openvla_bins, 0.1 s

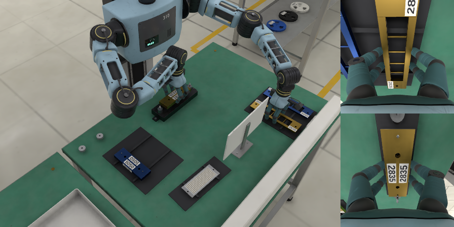R 22 -81 1493, -1 67 74, -74 -51 45, 44, tips 19 -29 131, 19 31 131, -19 31 131, -19 -29 131. L 456 5 1464, -1 67 74, -68 54 -50, 52, tips 19 34 130, 19 -35 131, -19 -35 131, -19 34 131. Base. Camera 1108, 0 -67 -74

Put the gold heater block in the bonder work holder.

128 129 129 128 128 128 67 128 128 128 128 128 128 128 128 128 128 128 128 128 128 128 128 128 128 86 128 128 128 128 128 128 128 128 128 128 128 128 128 128 128
